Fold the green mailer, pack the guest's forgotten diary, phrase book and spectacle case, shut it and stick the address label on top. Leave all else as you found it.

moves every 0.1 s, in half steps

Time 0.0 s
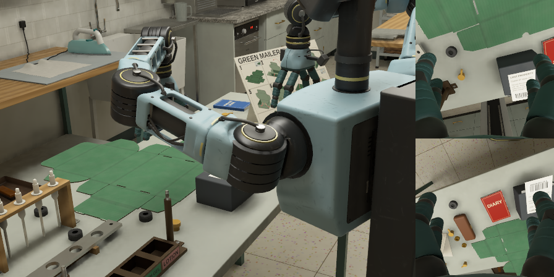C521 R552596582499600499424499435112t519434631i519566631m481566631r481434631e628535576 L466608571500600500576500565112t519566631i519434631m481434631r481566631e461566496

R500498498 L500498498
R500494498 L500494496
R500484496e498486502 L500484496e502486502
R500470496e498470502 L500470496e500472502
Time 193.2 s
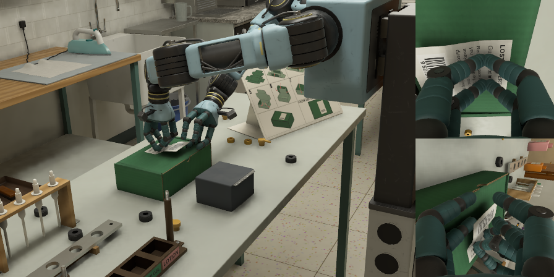C521 R482632606456553428473415455019t519483631i519517631m481517631r481481631e556550670 L459636612497600502415497552000t519504630i519495629m481498629r481507630e479561539

Rr500501500
Rr500501500
Rr500501500
Rr500501500
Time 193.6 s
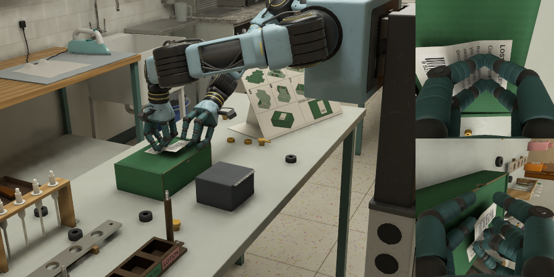C521 R482632606456553428473415455019t519483631i519517631m481517631r481482631e556550670 L459636612497600502415497552000t519504630i519495629m481498629r481507630e479561539

Rr500501500 L502500498
Rr500501500
hold
hold
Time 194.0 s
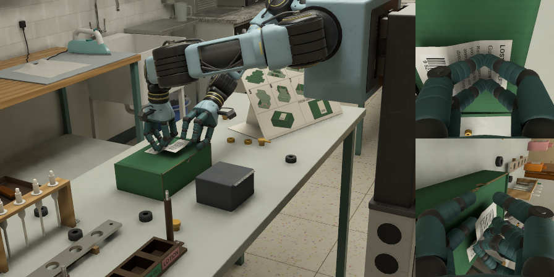C521 R482632606456553428473415455019t519483631i519517631m481517631r481483631e556550670 L459636612498600502415497552000t519504630i519495630m481497630r481507630e479561539

L502498498
hold
hold
Lt500477485i500534474m500532474r500467475
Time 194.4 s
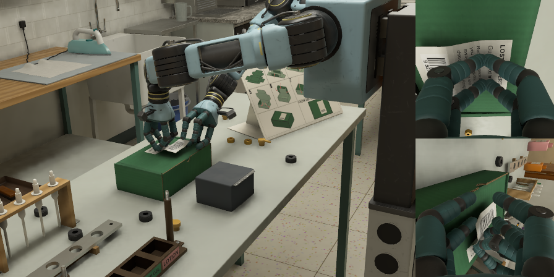C521 R482632606456553428473415455019t519483631i519517631m481517631r481483631e556550670 L459636612498600502415497552000t519504629i519495630m481497630r481507630e479561539

R506498501 Lt500479486i500532476m500530475r500469477
R515498508r500500501 Lt500491493i500518487m500517487r500482487
R524498515 Lt500513500i500492499m500490499r500507499
R532500522 Lt500526502i500474502m500472502r500524502
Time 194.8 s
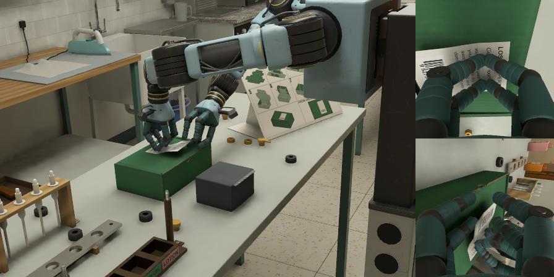C521 R483632607456553428473415455018t519483631i519517631m481517631r481483631e557549672 L459636612498600502415497552000t519507629i519495628m481496629r481507629e479561539

R535498527 Lt500526503i500472503m500471503r500526503
R540496533 Lt500518501i500478502m500478502r500520502
R543490542r500500499 Lt500507500m500486501r500509500
R551476559e553478541 L502498498t500501500i500497500r500502500
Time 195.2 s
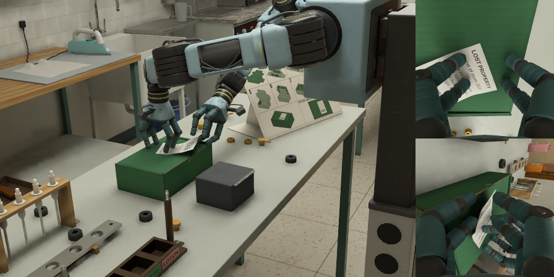C521 R490631612456553428473415455018t519483631i519517631m481517631r481483632e563548677 L459636612498600502415497552046t519532631i519469631m481471631r481531631e479561539

R558460572e572472549 L502492498t500499500i500501500m500496500
R562444584e586466551 L504480499t500498500m500501500r500499500
R563434591e601464549 L504472499
R565430595e606464541 L502476498m500503500r500499500
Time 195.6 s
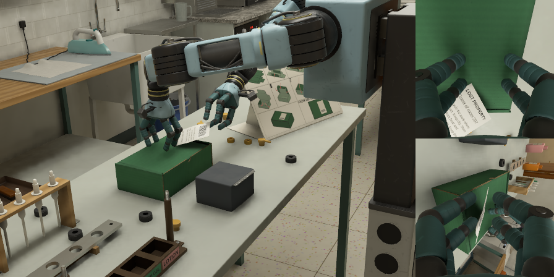C521 R500623626455553428473415455018t519483631i519517631m481517631r481483631e578542686 L459634612498600502415497552044t519530631i519470631m481468631r481531631e478560538

R562436586e603476533 L500486496t500499500i500501500r500499500
R543458558 Lm500502500r500499500
R521480527 Lt500499500i500502500m500502500r500498500
R505494507 L500498498t500499500
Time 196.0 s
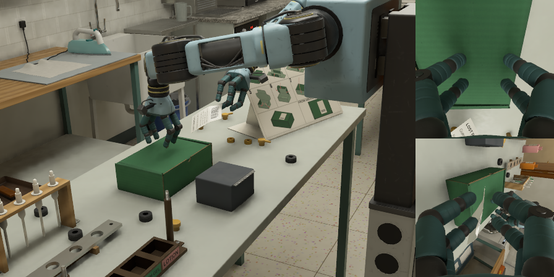C521 R508614638455553428473415455018t519483631i519517631m481517631r481483631e592538690 L459632612498600502415497552043t519529631i519470631m481470631r481530631e478559538

Li500501500r500499500
hold
hold
hold
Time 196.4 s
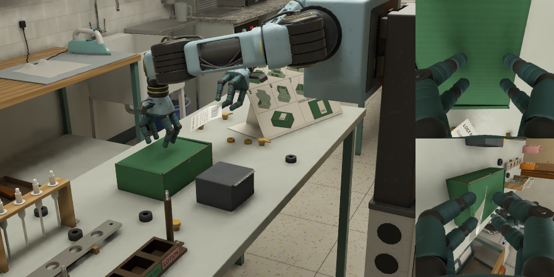C521 R508614638456553427473415455018t519483631i519517631m481517631r481483631e592538690 L459632612498600502415497552041t519529631i519471631m481471631r481529631e478559538

hold
L502500496
hold
hold
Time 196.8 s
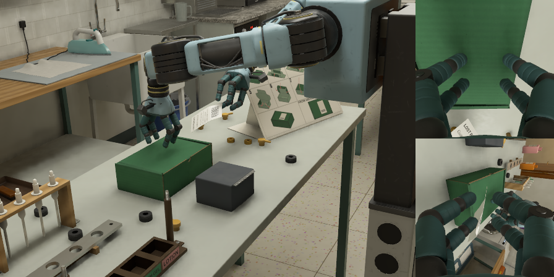C521 R508614638456553427473415455018t519483631i519517631m481517631r481483631e592538690 L459632612498600502415497552041t519529631i519471631m481471631r481529631e478559538

hold
R494494487500504500500 L489476476t500495500i500505500m500505500r500495500
R481490475500510500500 L475452455
R462482451500520500500 L460440431t500495500i500505500m500505500r500495500
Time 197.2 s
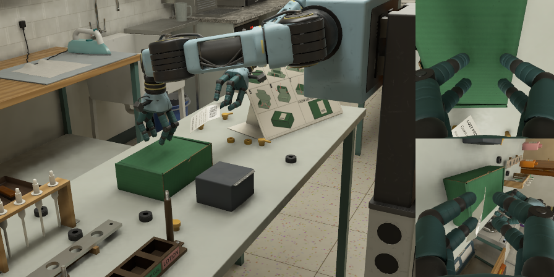C521 R505614636453553429471415456018t519483631i519517631m481517631r481483631e591538690 L457627607498600502415497552034t519525631i519475631m481475631r481525631e477557535

R446478431500528500500 L454444416t500495500i500505500m500505500r500495500
R432480415500534500500 L451452411500502500500t500495500i500505500m500505500r500495500
R425484408500536500500 L456460416t500495500i500505500m500505500r500495500
R425492408500534502500 L466470437t500495500i500505500m500505500r500495500
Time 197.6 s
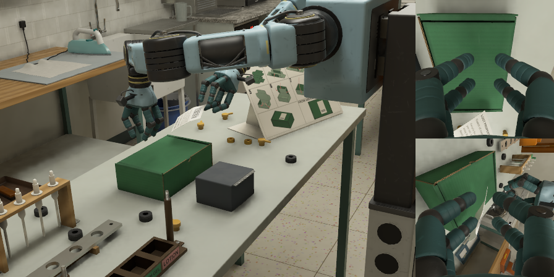C521 R493611622441553439463415462018t519483631i519517631m481517631r481483631e583538688 L448619593497600502415497553023t519519631i519480631m481480631r481520631e476553521

R428498412500532502500 L479482459t500495500i500505500m500505500r500495500
R437506424500526502500 L490490481t500495500i500505500m500505500r500495500
R444510433500520500500 Lt500495500i500505500m500505500r500495500
R451512437500516500500 Lt500495500i500505500m500505500r500495500
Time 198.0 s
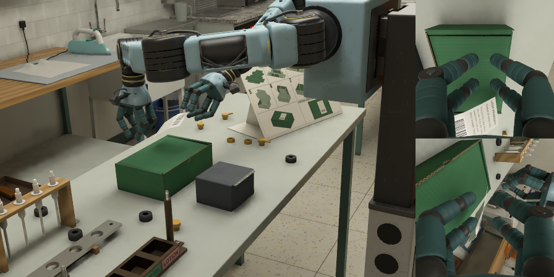C521 R481612609433553448458415467018t519483631i519517631m481517631r481483631e571544682 L446617589498600502415497553011t519513631i519486631m481485631r481514631e476552517

R457512444500512500500 Lt500495500i500505500m500505500r500495500
R470510462500508502500 Lt500495500i500505500m500505500r500495500
Rr500500501 Lt500495500i500505500m500505500r500495500
Lt500495500i500505500m500505500r500495500
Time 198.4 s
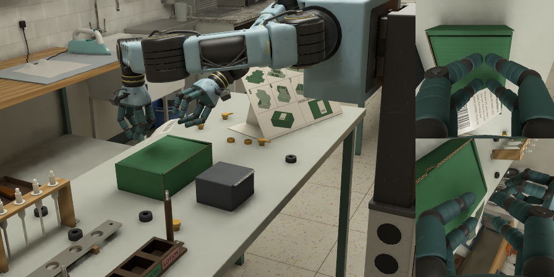C521 R476614603430553452457415469018t519483631i519517631m481517631r481483631e563548677 L446618589498600502415497553000t519507631i519491631m481491631r481509631e476552518

R504498499 L504498500t500496500i500505500m500505500r500495500
Lt500497499i500505498m500505498r500495498
Lt500488494i500518491m500517491r500483491
Rr500500499 Lt500493496i500511495m500510495r500490495
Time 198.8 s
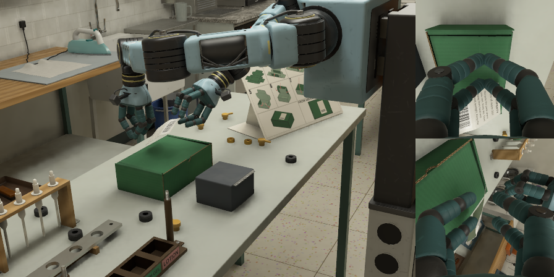C521 R476613603430553452457415469018t519483631i519517631m481517631r481483632e563548677 L446617589498600502415497553000t519505631i519493631m481494631r481506631e476552517

Lt500496499i500506498m500505498r500495498
hold
Lt500497499i500505498m500504498r500496498
hold
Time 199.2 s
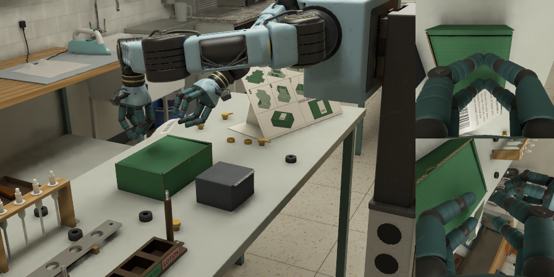C521 R476613603430553452457415469018t519483631i519517631m481517631r481483631e563548677 L446617589498600502415497553000t519505631i519493632m481494631r481506631e476552517

R502504500 Lt500497498
R502522500e495512495
R504540500e497532496 L504500500i500505497
R510548501 L509504509r500496498
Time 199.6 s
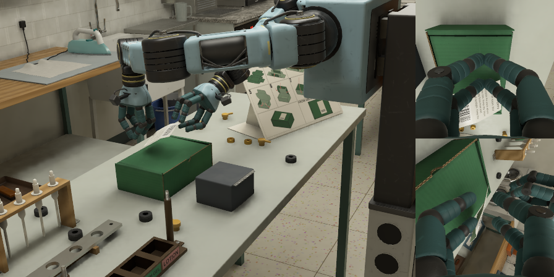C521 R476618603430553451457415469018t519483631i519517631m481517631r481483631e563550677 L446618589498600502415497553000t519505631i519493631m481494631r481506631e476552517

R516546502 L519512525m500504498
R520542502 L538526553500498500500t500498499
R520540500 L553540575i500504498
R516538502 L561552590
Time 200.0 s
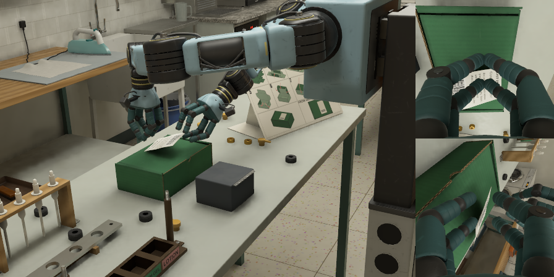C521 R479625603430553451457415470018t519483631i519517631m481517631r481483631e565558678 L452623598498600501415497552000t519506631i519493631m481494631r481506630e476554524

R514536502 L559556590500498500500
R510532501 L548558570
R508526499 L531554544
R506516497 L518546520r500497498
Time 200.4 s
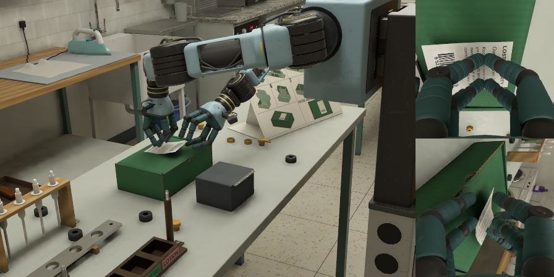C521 R480631604430553451457415470018t519483631i519517631m481517631r481483631e567564677 L460633610498600501414498552000t519505631i519493631m481494630r481506630e478560536

R504508497 L507534505m500503498
L504526500
L502518498
Rr500501500 L502514498m500503499
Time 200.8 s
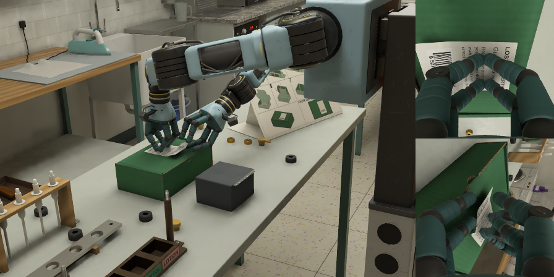C521 R481632603430553451457415470018t519483631i519517631m481517631r481481632e567565677 L460636611498600501414497552000t519505631i519493630m481494630r481507630e479562538

Lt500493496i500511495m500511495r500489495
Rr500503499 Lt500484491i500525486m500524486r500476486
Lt500476484i500535474m500534474r500466474
Rr500504499 Lt500477485m500533475r500466475
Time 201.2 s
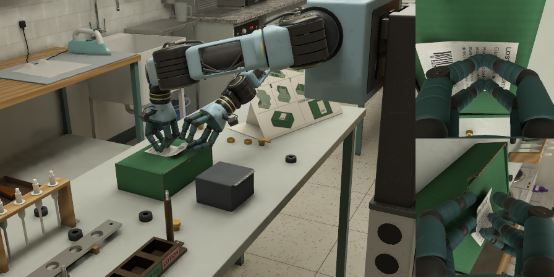C521 R481632603430553451457415470018t519483631i519517631m481517631r481481632e567565677 L460637611498600501414497552000t519504629i519494629m481495629r481505629e479562538

Li500534475
R508498501 Lm500533476
R516498500r500504498
R522500501 Lt500477486i500535476
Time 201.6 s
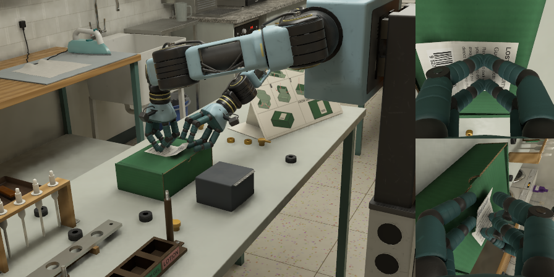C521 R482632603430553451457415469018t519483631i519517631m481517631r481480632e567565677 L460637611498600501414497552000t519503629i519494629m481495629r481505629e479562538

R526498501
R530498502r500506497
R534496504r500507497 Lt500480488i500531479m500530479r500471479
R533496506r500505497 Lt500478486i500534475m500533476r500468476
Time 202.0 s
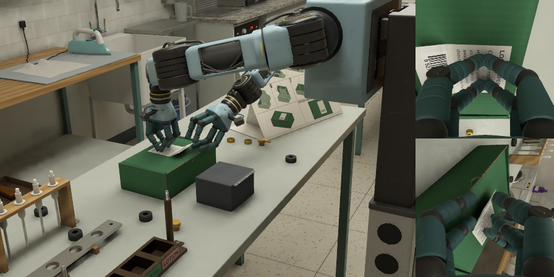C521 R486632604430552451457415470018t519483631i519517631m481517631r481481632e570566679 L461636611498600501414498552000t519503629i519494630m481495629r481505629e479562538

R533496506 Li500534475m500532476
R524496505500502498500r500505497 Lt500477486i500535475m500534476r500466476
Lm500534475
Rr500502499
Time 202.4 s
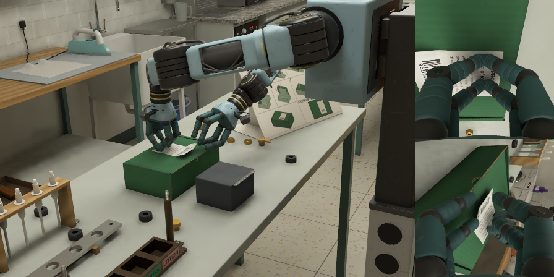C521 R490631605430553451457415470018t519483631i519517631m481517631r481485629e573566681 L461636611498600501414497552000t519503630i519494630m481495630r481505630e479562538

Rr500499501 Lr500466475
R498502500r500498502 Lt500477485
hold
hold
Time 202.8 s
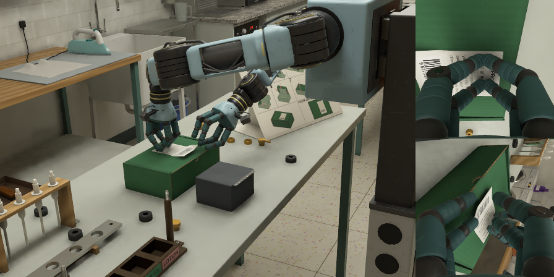C521 R490631605430553452457415470018t519483631i519517631m481517631r481483631e573566681 L461636611498600502414497552000t519503630i519494630m481495630r481504630e479562538

R498502500r500499500
R496504500
hold
hold
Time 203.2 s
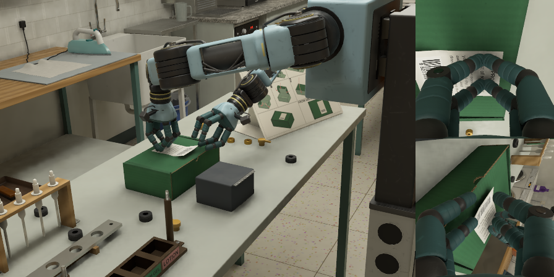C521 R489632605430553452456415470018t519483631i519517631m481517631r481483631e573566681 L460636611498600502414497552000t519503630i519494630m481495630r481504630e479562538

hold
L499500496t500478486i500534476m500533476r500468476
Rr500500501 L499490496t500493495i500518489m500517489r500483489
L499480494t500519502i500486501m500485501r500515501
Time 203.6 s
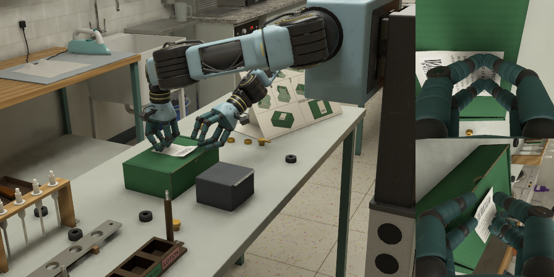C521 R489632605430553452456415470018t519483631i519517631m481517631r481482631e573566681 L460636611498600501414497552000t519505630i519494630m481495630r481505630e479562538

L501474494t500533502i500465501m500466502r500534502
L507478491t500536502i500464502m500464502r500536502
Rr500501500 L511486491t500525500i500471501m500471501r500529501
L511494489m500485499r500515499
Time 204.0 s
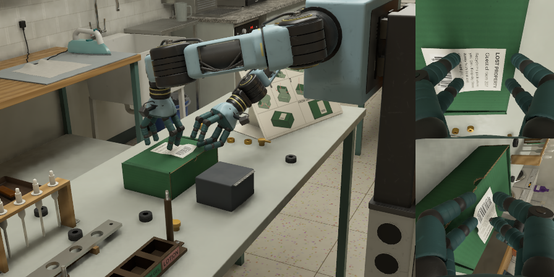C521 R489632605430553452456415470018t519483631i519517631m481517631r481483632e573566681 L461633610498600502414497552064t519541632i519461632m481461632r481539632e478560536

L509496489e499494494
L509498489e499494494
Rr500500499 L511498489e499494494
L512498487
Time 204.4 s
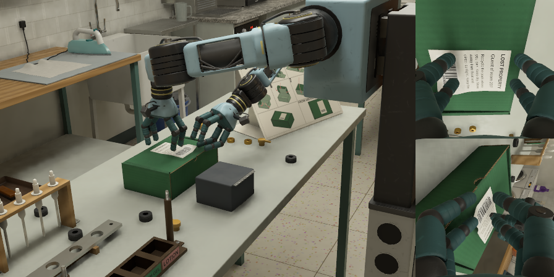C521 R489632605430553452456415470018t519483631i519517631m481517631r481483631e573566681 L462632608498600502414497552069t519543631i519457631m481457631r481543631e477559534

L512496487
L510496487
L509496489500502500500
L509498489
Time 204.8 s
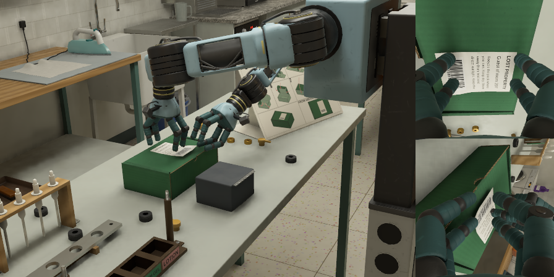C521 R489632605430553452456415470018t519483631i519517631m481517631r481483631e573566681 L464632606498600502415497552069t519543631i519457631m481457631r481543631e477559532

L509498489
L512498487
L512496487
hold
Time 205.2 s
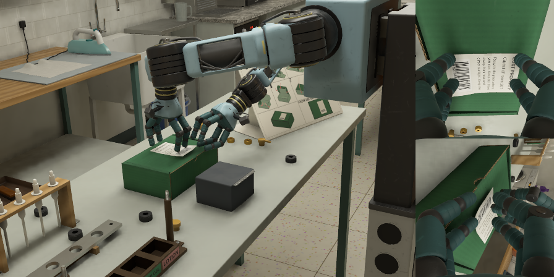C521 R489632605430553452456415470018t519483631i519517631m481517631r481483631e573566681 L465632604498600502415497552069t519543631i519457631m481457631r481543631e477558530

L505498493
L504498497
hold
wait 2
L502502498
